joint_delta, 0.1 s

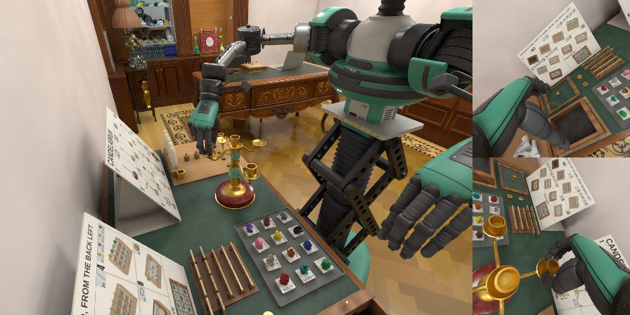R joints 89 38 -97 89 86 -45 4, 551 -59 220, -1 -1 -100, 66 75 -2, 25, tips 17 29 123, 24 68 125, 6 69 126, -10 43 55, -22 42 51. L joints 121 107 -109 123 76 -66 18, 395 430 315, 0 1 -100, -100 0 0, 96, tips 15 12 123, 21 -106 124, 4 -106 125, -13 -107 122, -28 -104 102. Torso joints 342. Base. Camera 734 544 579, -34 -77 -53, -91 41 0

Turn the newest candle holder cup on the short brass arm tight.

R453468571395680423136499t501500500i500500500m500499500r500499500l500500500 L500500500499500500500500
